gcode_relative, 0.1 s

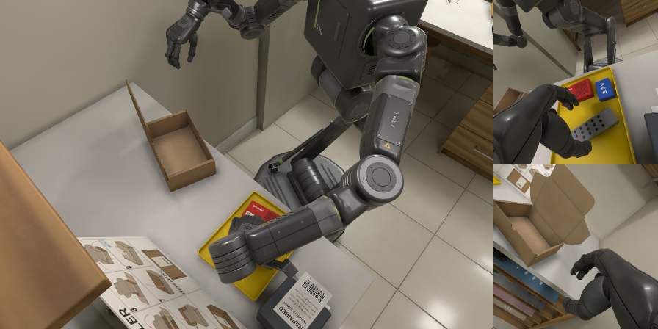R 461 -192 995, 19 7 -98, 85 49 20, 41, tips 15 19 124, 24 75 125, 6 75 125, -10 40 66, -21 39 59. L 448 435 905, 0 -1 -100, 59 81 0, 65, tips 15 -7 124, 24 -87 125, 7 -87 125, -10 -40 66, -21 -39 59. Base. Camera 572 712 1664, -20 -55 -81, -94 33 1

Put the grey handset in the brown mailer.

T1 G91 G1 X-3.6 Y-6.1 Z3.0 A0.5 B0.3 C-2.9 S40.8
T2 G91 G1 X0.1 Y-0.7 Z-5.3
